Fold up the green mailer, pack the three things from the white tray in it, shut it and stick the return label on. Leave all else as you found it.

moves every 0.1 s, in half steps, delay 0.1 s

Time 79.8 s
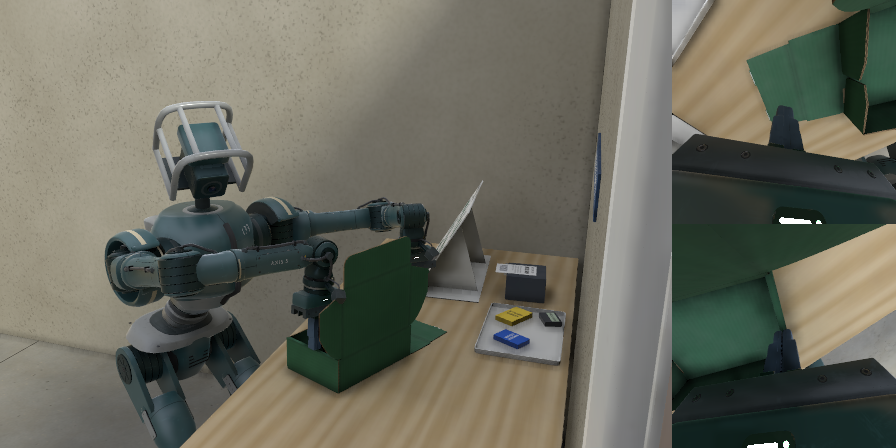C517 R488674591493599491430488430000e425619562 L550673656503600501406504467000e534637726

L549538547504444495500
L538560537504456495500
L523574522502472496500
L511576510
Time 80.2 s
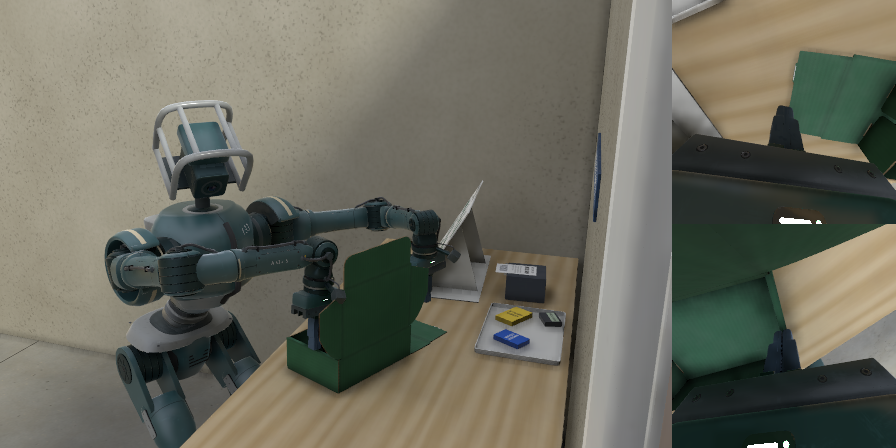C517 R488674591493599491430488430000e425618562 L560681666506600505426508433000e532638732

L503564499
L501548498
L501530498
hold
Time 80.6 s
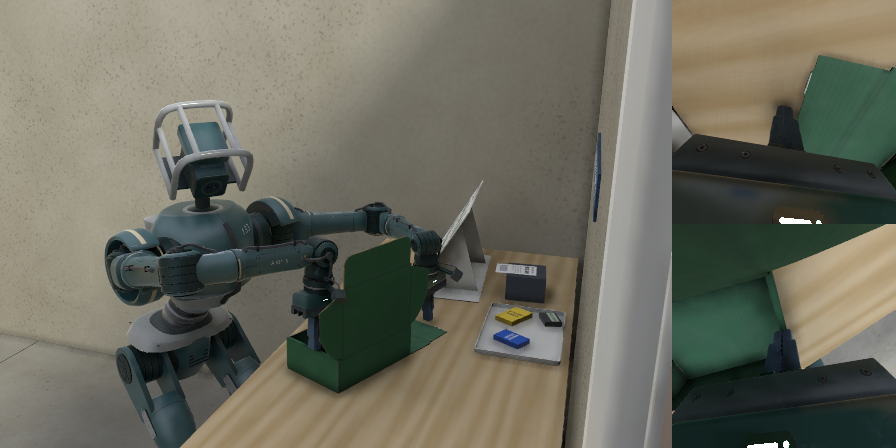C517 R488674591493599491430488430000e425618562 L561694667506600506430509429000e531642734

L501510498
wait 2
R498526499 L494508493
R498528499 L489508486
L484508482
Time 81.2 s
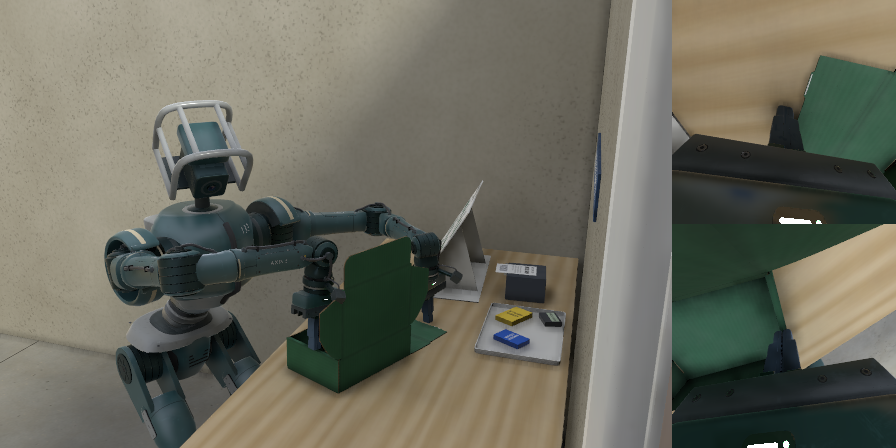C517 R488674591493599491430488430000e425618562 L561694667507600506430509429000e531642734

L484506482
L489496486
L493484490
L493468490496500505500
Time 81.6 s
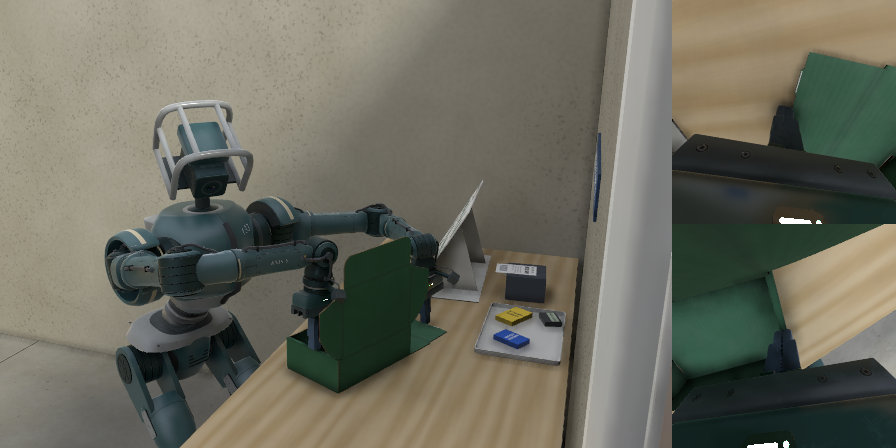C517 R488674591493599491430488430000e425618562 L559694665507600506430509429000e532642733

L489462486491500509500
L484460482484502515500
L481460478479502521500
L477464474475502526500
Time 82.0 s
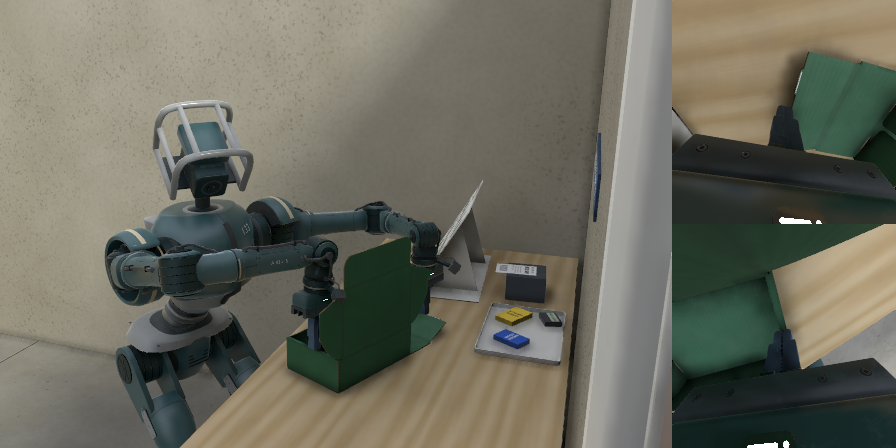C517 R488674591493599491430488430000e425618562 L558686663500600499430500429000e531641733

L473470468475502526515
L465478462480502519500e501494503
L462484458488500512500e504492491
L467474463499500502500
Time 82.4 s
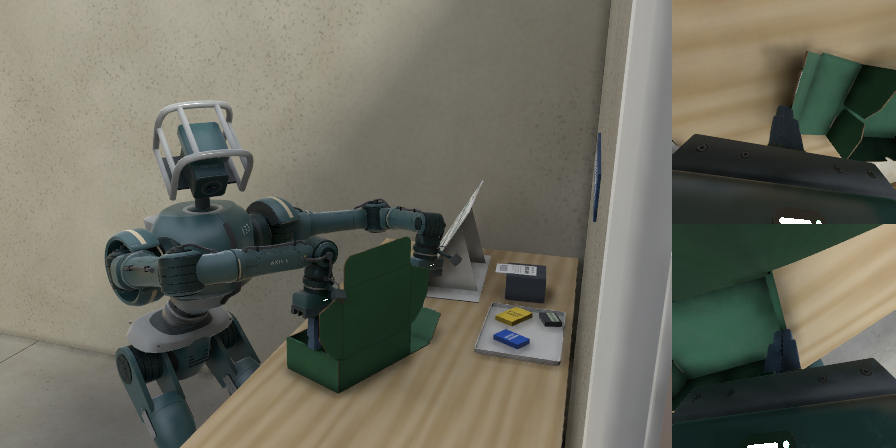C517 R488674591493599491430488430000e425619562 L552680658486598485431480430000e531640734

L472464470506500496500
L484474482504500495500
L495490491
L501500498500500500500
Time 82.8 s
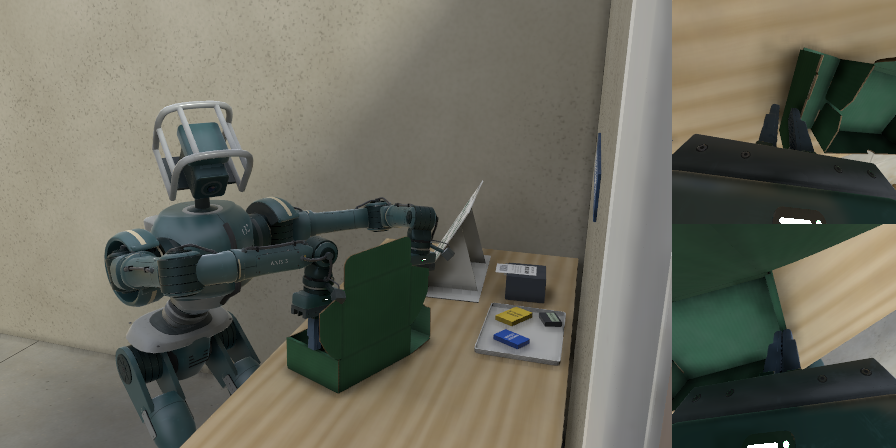C517 R488674591493599491430489430000e425619562 L547674653488598487431482430015e533638730

hold
hold
L492482488507502494525
L482464476515500487540
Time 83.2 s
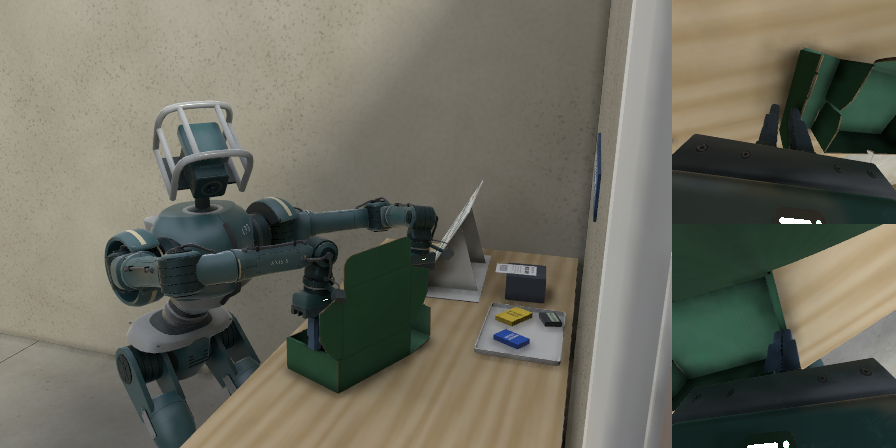C517 R488674591493599491430488430000e425619562 L547674653488599488431483430015e533638730

L470460464516500483540
L464468459515500487540
L460482453510500492540
L455496450504500495536
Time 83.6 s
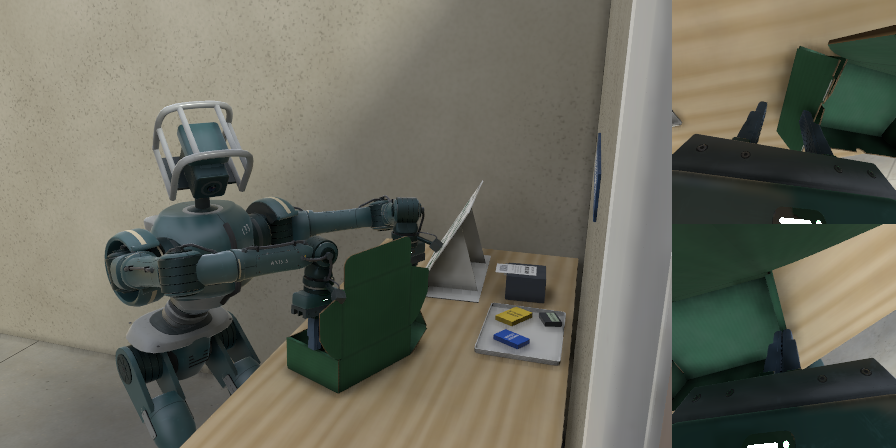C517 R488674591493599491430488430000e425619562 L541666646498600498430498429051e535634720

L455512450502500496500e505490456
L456522451501500498516e504496458
L461528456
L468534463
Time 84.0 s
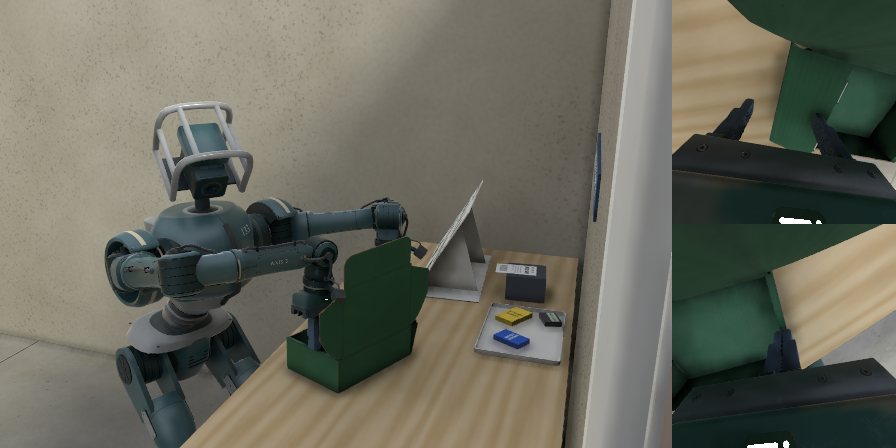C517 R488674591493599491430488430000e425619562 L531668636501600500430501429081e537633710

L482540476496500498500
L492542488493500492497
L499532493491500491500
L497520492491500491497
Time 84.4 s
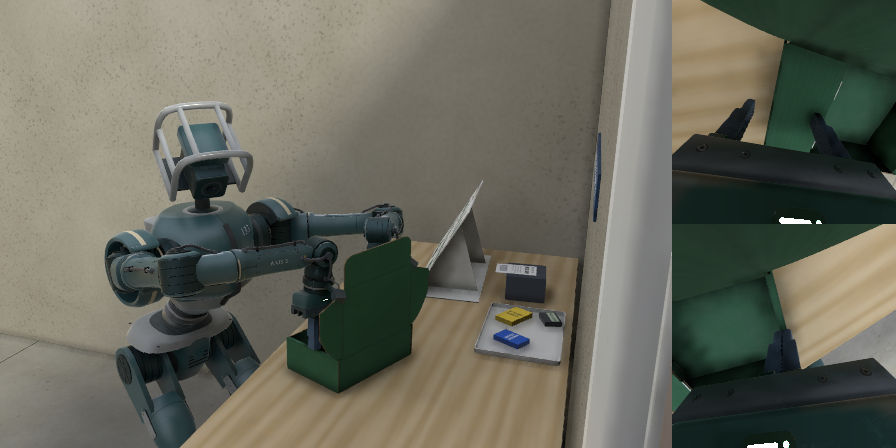C517 R488674591493599491430488430000e425619562 L527676632504600496430500429078e537636707

L496514489490500489500
L496516489490500489497
L502522492485500484500
L509528495480500477497
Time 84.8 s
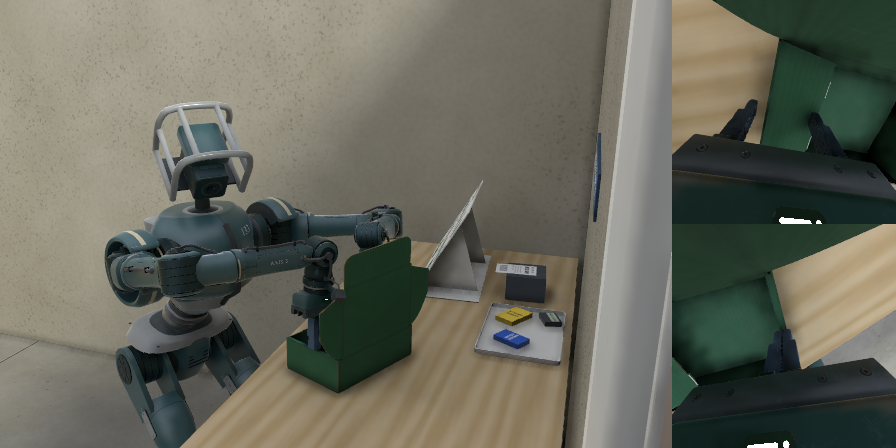C517 R488674591493599491430489430000e425619562 L526678630512599488430500429072e537637709

L512532499477500474500
L511530501476500476497
L513528501476500476500
L514526504479500479497
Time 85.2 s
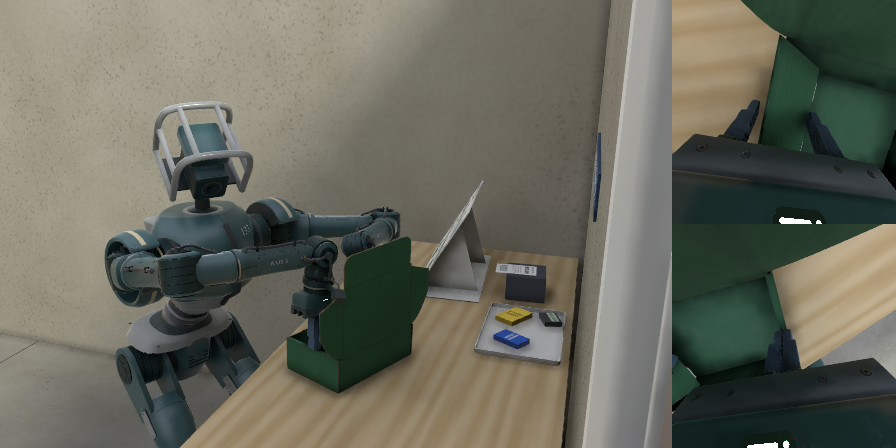C517 R488674591493599491430488430000e425619562 L528684630529591471430500429066e536641716

L516522509485500484500
L516518512493500492497
L513512510497500497500
L507506503501500498497
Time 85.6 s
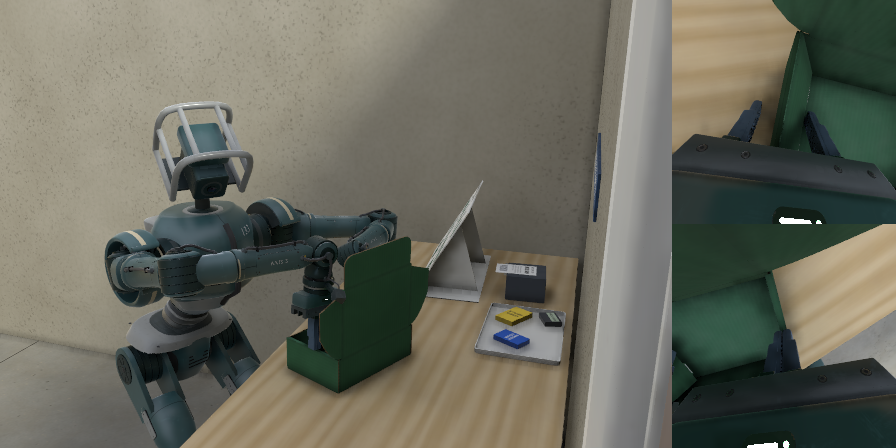C517 R488674591493599491430489430000e425619562 L530688632537585462430499429061e534644724

hold
L503506499502500501497
hold
L504504500500500500497
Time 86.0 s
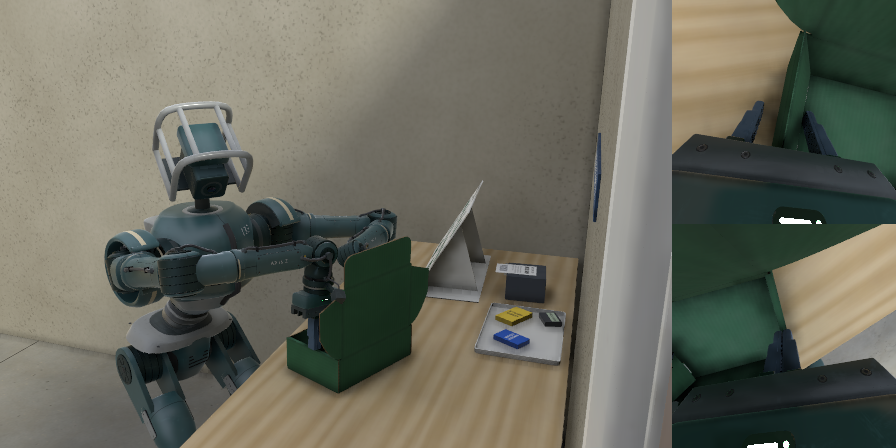C517 R488674591493599491430489430000e425619562 L530688633538585463430500429055e534644724

hold
L504504502500500500497
hold
L504504502503500499497
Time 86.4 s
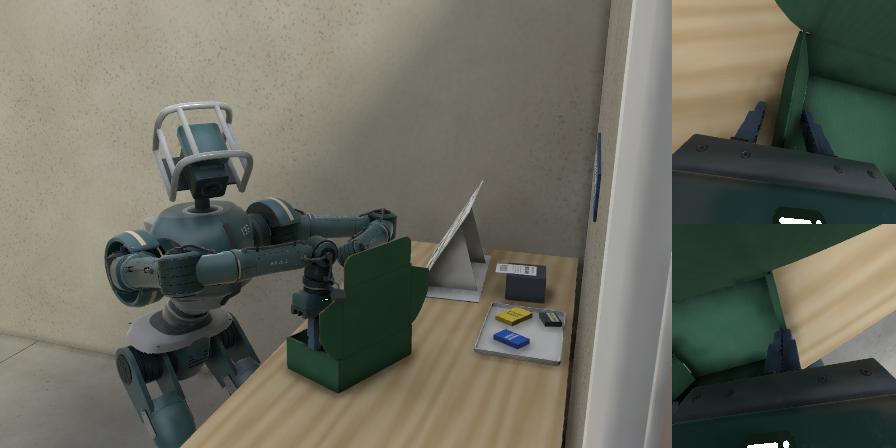C517 R488674591493599491430489430000e425619562 L530688632537585462429499429050e534644724

hold
L504504500500500500497
hold
L505504503501498498497
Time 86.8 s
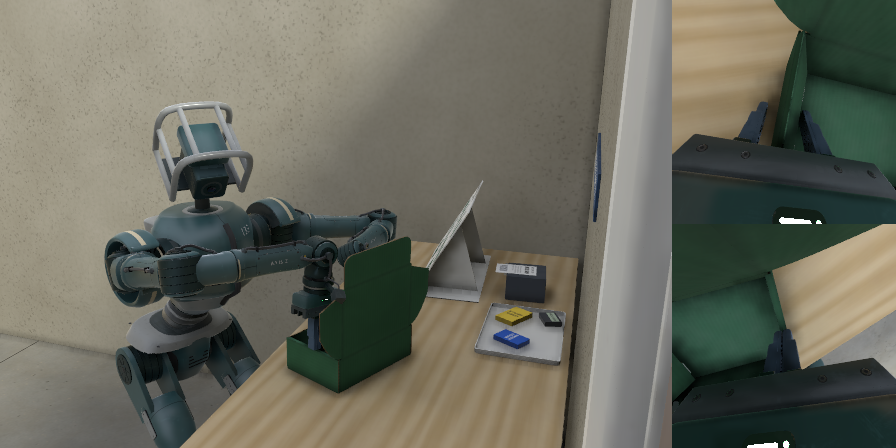C517 R488674591493599491430489430000e425619562 L530688632537585462429499429045e534644724

hold
L505504503503498499497
hold
L505504503500500500497
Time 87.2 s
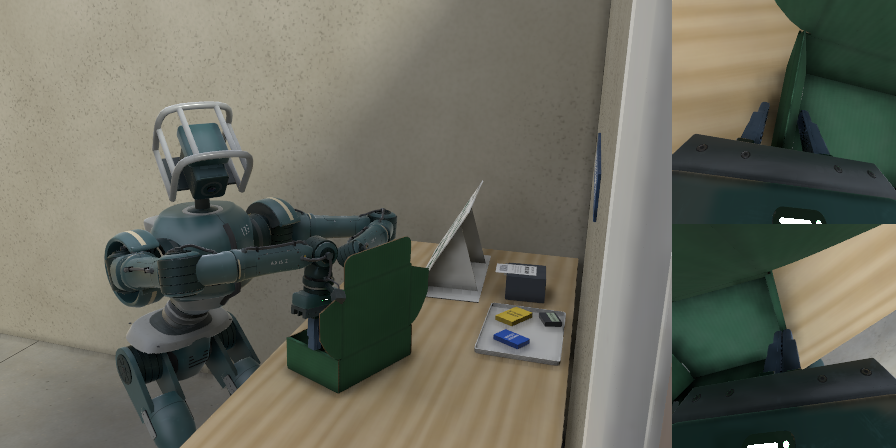C517 R488674591493599491430489430000e425619562 L530688632538585462430500429041e534644724

hold
L505504503503498499497
hold
L505504503503500499497
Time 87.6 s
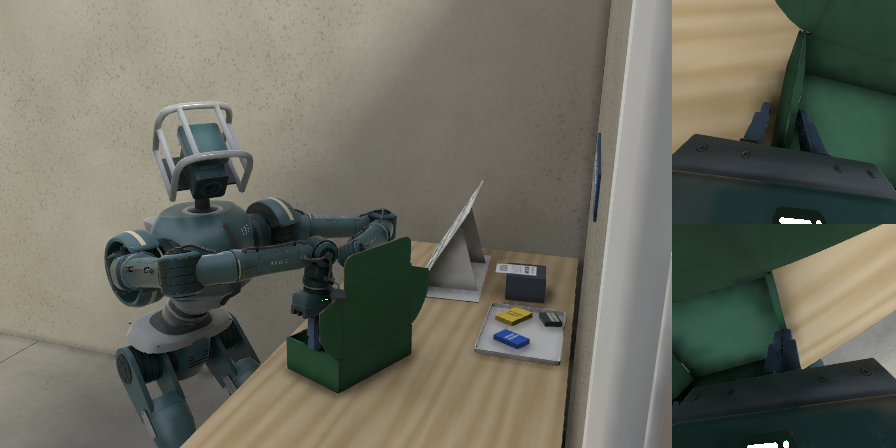C517 R488674591493599491430489430000e425619562 L530688632537585462430499429037e534644724

hold
L505504503501498498497
hold
L505504503501498498497
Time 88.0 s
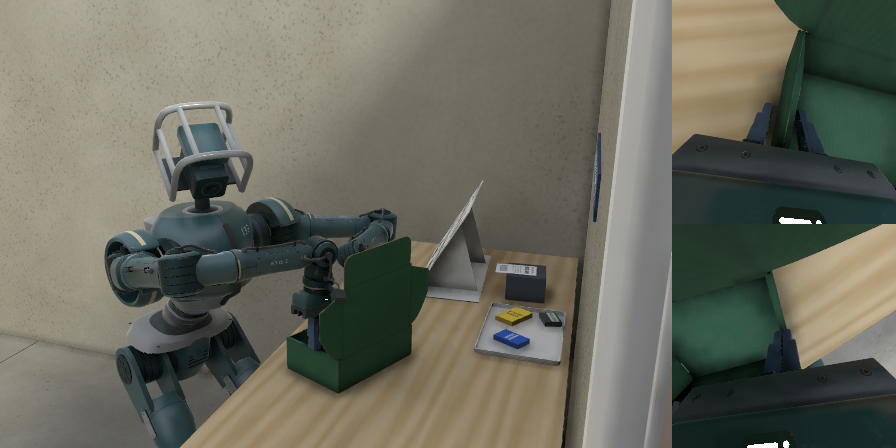C517 R488674591493599491430489430000e425619562 L530688632537585462429499429033e534644724

hold
L507504503503500499497
hold
L507504503501498498497
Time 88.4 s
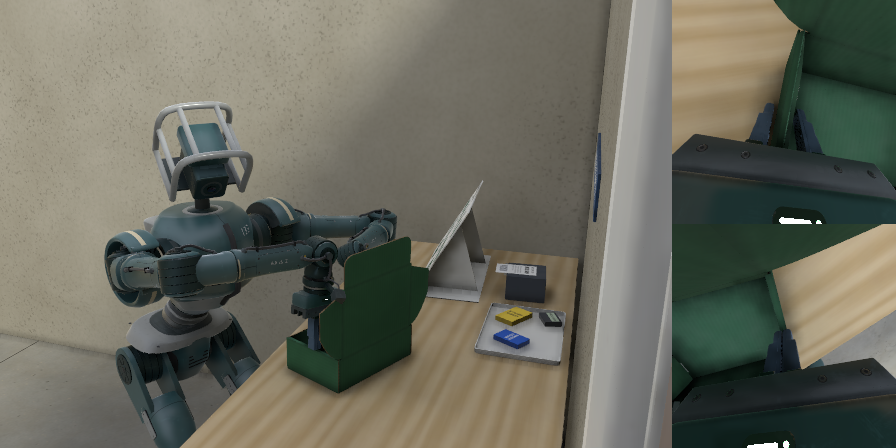C517 R488674591493599491430489430000e425619562 L530688632537585462429499430029e534644724

hold
L507502503501498498497
hold
L507502503501498498497
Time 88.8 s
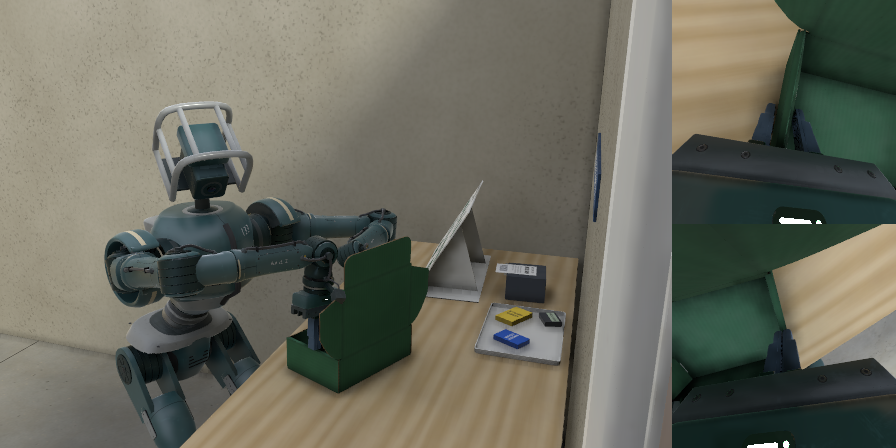C517 R488674591493599491430489430000e425619562 L530688632537585462429499429025e534644724

hold
L507502503501498498497
hold
L507502503503500499497
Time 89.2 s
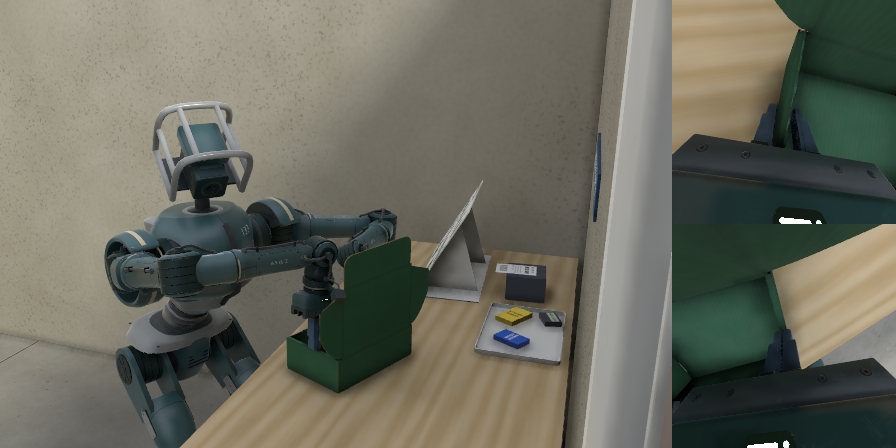C517 R488674591493599491430489430000e425619562 L530688632537585462429499429022e534644724

hold
L507502503501498498497
hold
L507502503501498498497
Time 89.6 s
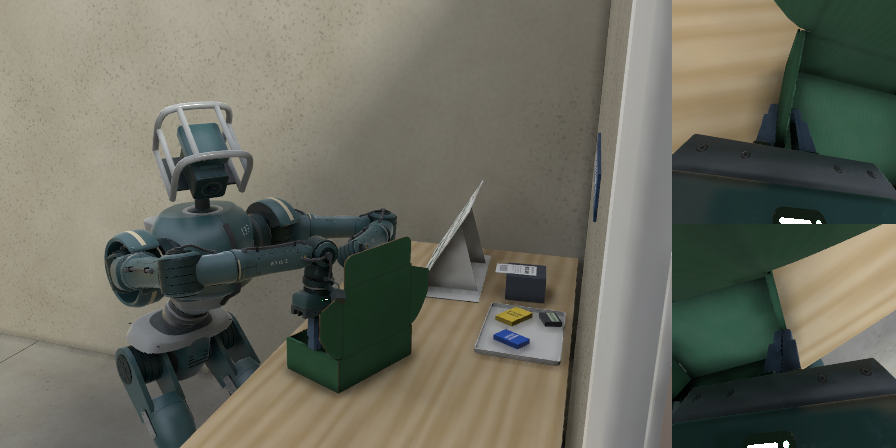C517 R488674591493599491430489430000e425619562 L530688632537585462429499429018e534644724

hold
L507502503501500498497
L507502503501500498497
L508502502501498498497
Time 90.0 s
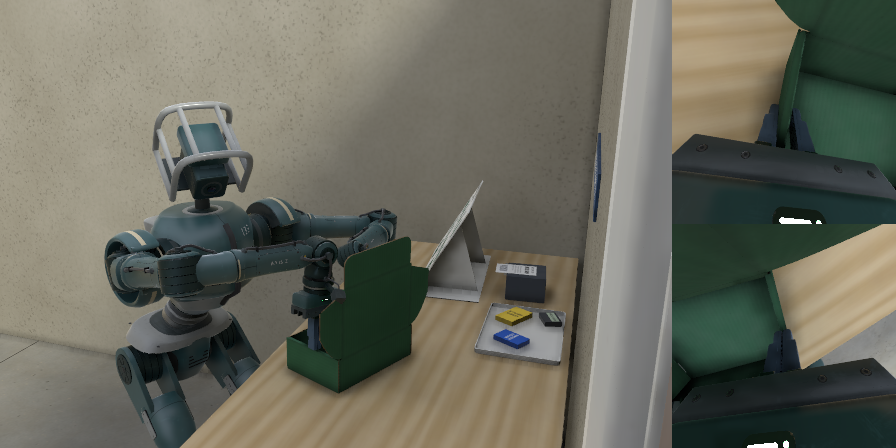C517 R488674591493599491430489430000e425619562 L530688632537585462429499429016e534644724

L508502502501498498497
L506502501501500498497
L506504501501500498497
L506508501501500498497e500492500
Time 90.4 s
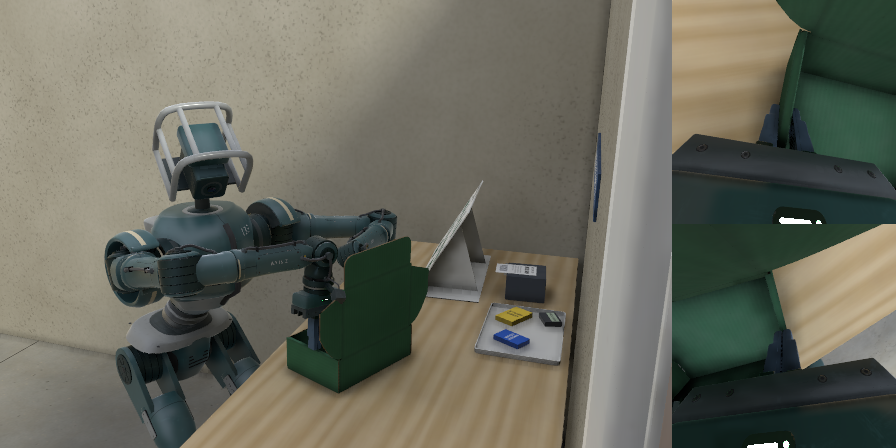C517 R488674591493599491430489430000e425619562 L530688633538585462430500429014e534644724

L506516501500500500497e498496499
L506522501500500500497
L506530501502500501497
L504536500502500501497
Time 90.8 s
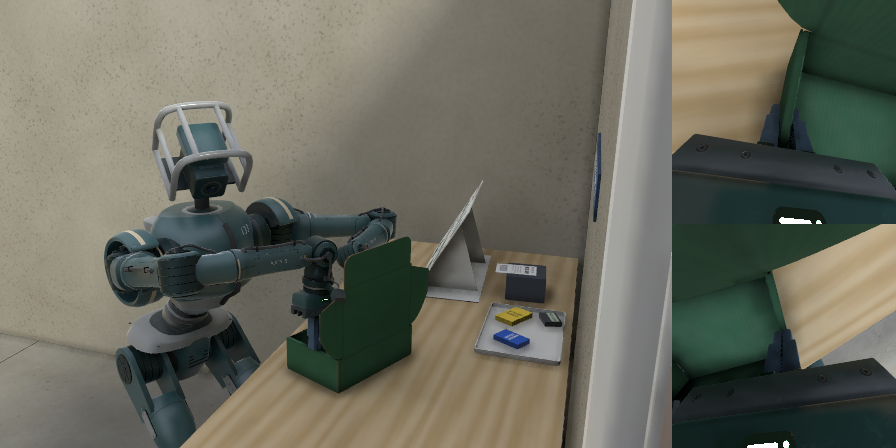C517 R488674591493599491430489430000e425619562 L530688633538584462430500429013e534643725

L504540500502500501497
hold
L503538499499502502497
L503536497
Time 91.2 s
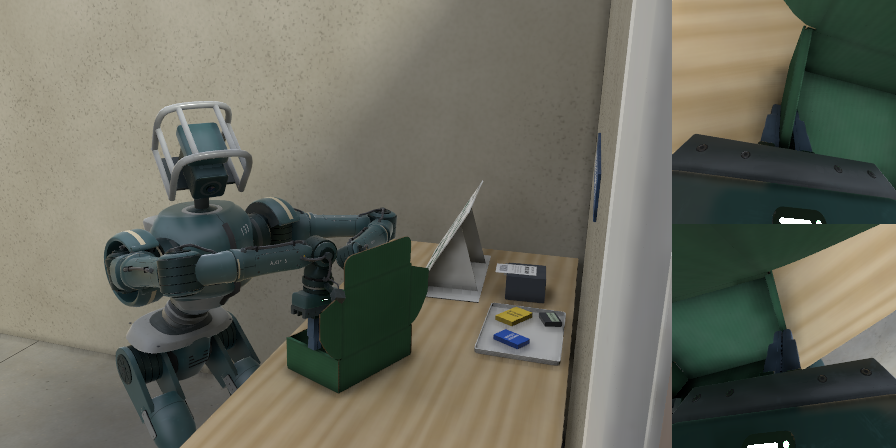C517 R488674591494599491430489430000e425619562 L530689633538585464431501428011e534643724

hold
hold
L504532495499502497497
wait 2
L504526495496502498503
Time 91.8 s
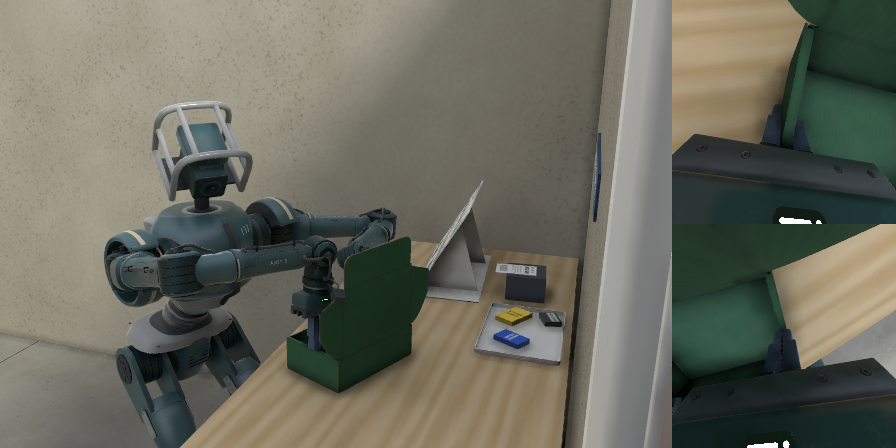C517 R488674591494599491430489430000e425619562 L530690633537585464430500428009e534644724

L504522495
L504536495
L504546495
L505536498
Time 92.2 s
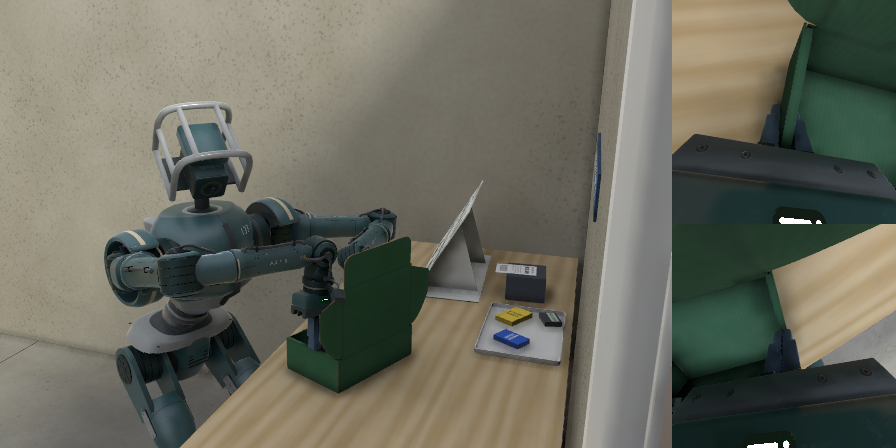C517 R488674591494599491430489430000e425619562 L530690633537585463430499429012e534644724

L505518498499500497514
L506494496
L506468496499500497500
L502440496508500506500
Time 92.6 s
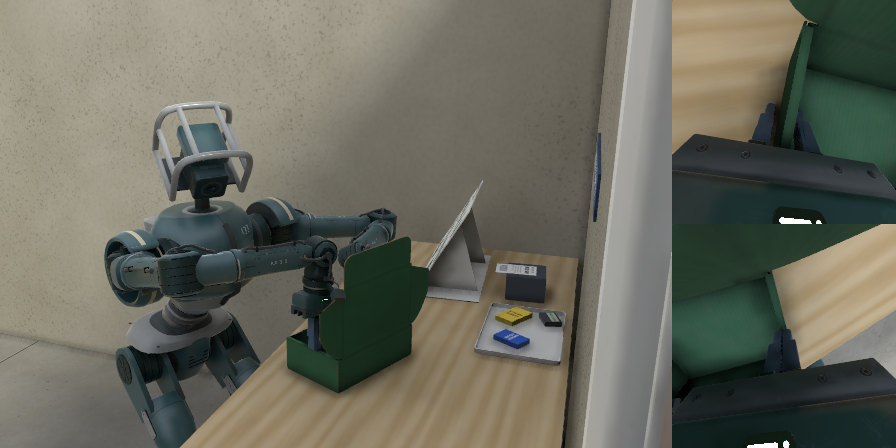C517 R488674591493599491430489430000e425619562 L530690633536586464430500429026e534644724

L496426500519500520500
L492428503527500528500
L492436503530500529500e508460449
L493462501533500524500e507468442
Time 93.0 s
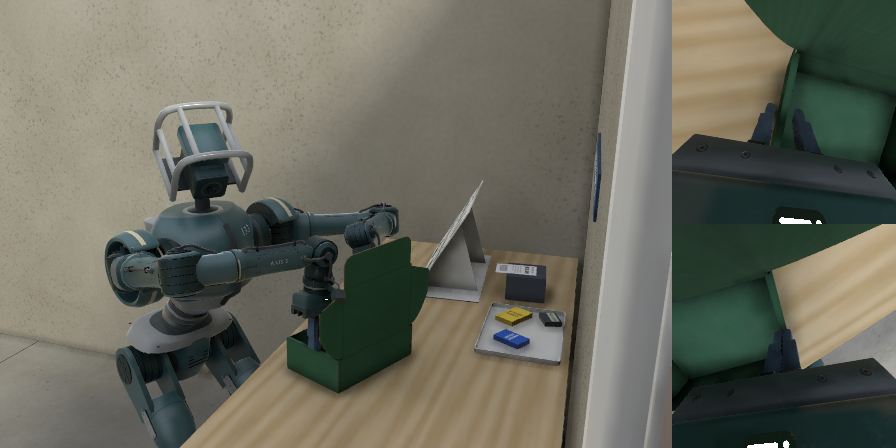C517 R488674591493599491430489430000e425619562 L530676634526593475430500429026e536638719

L496488498534498518500e505478441
L499502497535498514500e504484440
L502502496534498511497
L501504498521498507500e498480466
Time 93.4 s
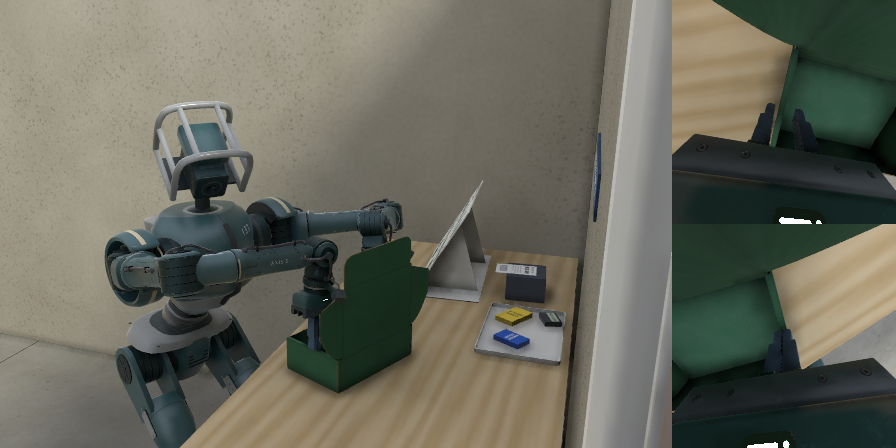C517 R488674591493599491430488430000e425619562 L529671634512599499430507429026e537632707

L501504498508500502497
L503502499
L503504499500500500497
L503504499
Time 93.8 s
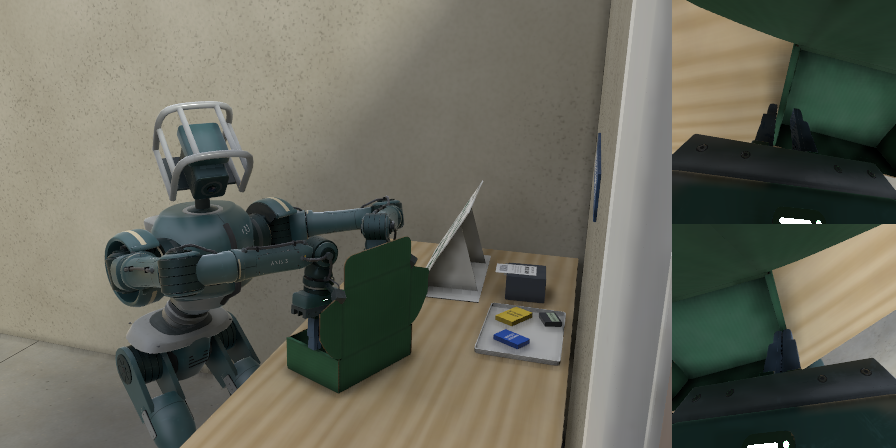C517 R488674591493599491430488430000e425619562 L529671634509599509430512430020e537630702

L501502498500500500497
hold
L503502499500500500497
hold
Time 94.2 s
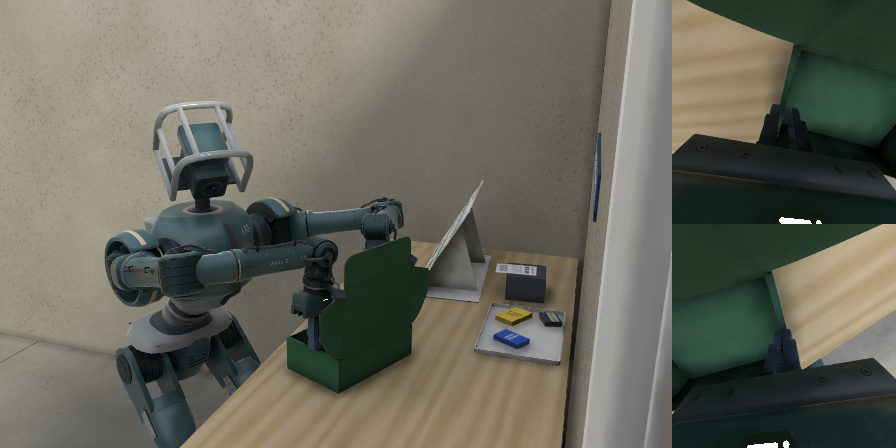C517 R488674591493599491430489430000e425619562 L529671634509599508430512430014e537630702

L503502499500500500497
L501502498
L501502498500500500497
hold
